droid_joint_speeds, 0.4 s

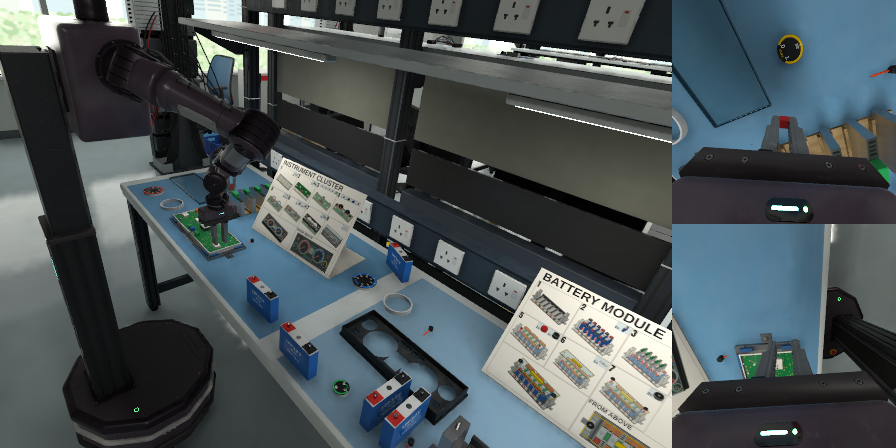R joints 62 54 -114 120 -54 -36 56, 259 -195 93, 0 0 -100, -100 -1 0, 20. L joints 67 33 -101 65 -61 -8 6, 521 230 72, 0 1 -100, 90 -45 0, 12. Torso joints 854. Base. Camera -195 -1204 764, 61 63 -48, 75 -65 9

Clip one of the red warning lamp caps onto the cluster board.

[0.00, -0.01, 0.00, -0.01, 0.00, 0.00, 0.00, 0.81, -0.11, 0.15, 0.14, 0.85, -0.17, -0.43, 0.90, 1.00, 0.002, 0.000, 0.000, 0.000]
